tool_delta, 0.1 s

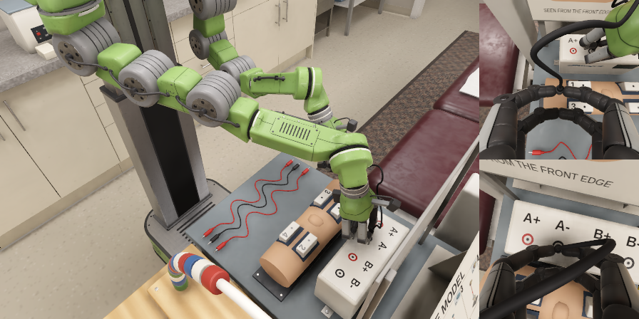R 251 705 436, 25 96 -13, -50 1 -86, 6, tips 19 -12 130, 18 11 130, -18 6 130, -18 -6 130. L 233 645 597, 39 83 -40, -71 0 -71, 7, tips 18 12 130, 18 -11 130, -18 -6 129, -18 6 129. Base. Camera 1566, -5 70 71, 100 7 0

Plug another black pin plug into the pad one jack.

R498500505500500500494t500509495i499485492m500488492r500512493 L500500500500500500493t500496498i500507496m500504498r500496498 B500500500
